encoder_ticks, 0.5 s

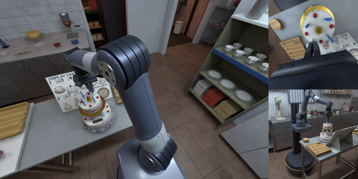R joints -27 31 74 0 75 27, 489 215 300, 1 0 -100, 0 100 0, 6. Torso joints 537. Base. Camera 13 125 779, 60 -24 -76, -37 -93 0
1745,2400,2892,2046,2897,2350,6,537,0,0,2048

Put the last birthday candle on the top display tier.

1745,2414,2916,2045,2858,2351,0,537,0,0,2048
